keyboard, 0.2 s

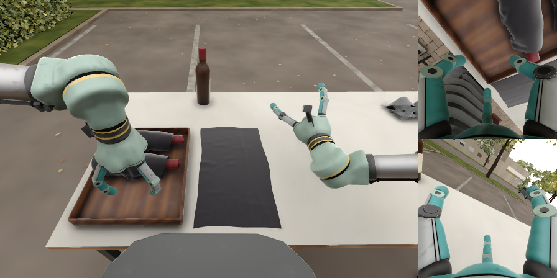R 286 367 508, 0 0 100, 100 0 0, 142, tips 0 -81 147, 70 40 147, -70 40 147. L -168 387 252, -1 100 0, 0 0 100, 88, tips 0 52 147, 45 -26 146, -45 -26 147. Base. Head 0 45. Camera 1332, 0 71 71, 100 0 0

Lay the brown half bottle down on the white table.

R> a15 f1 w4 x4 thumb 0 2 0 index -1 0 0 middle 1 0 0
